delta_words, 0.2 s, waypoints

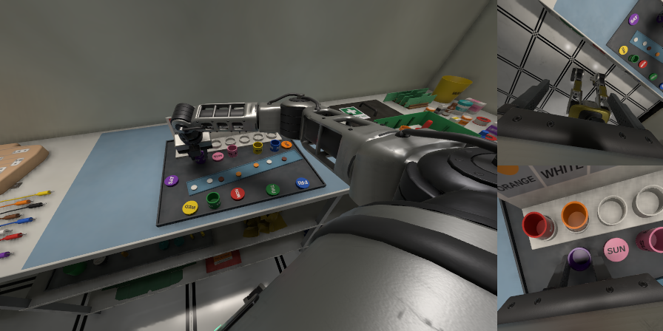R -186 424 463, -9 94 33, 97 0 26, 37. L -282 87 40, 0 100 0, 80 0 60, 110. Base. Head -37 46. Camera 460, 0 72 70, 100 0 0

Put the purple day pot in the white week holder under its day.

R right 6 up 14 away 4 tipaway 0 close 3 B500500500 E500500
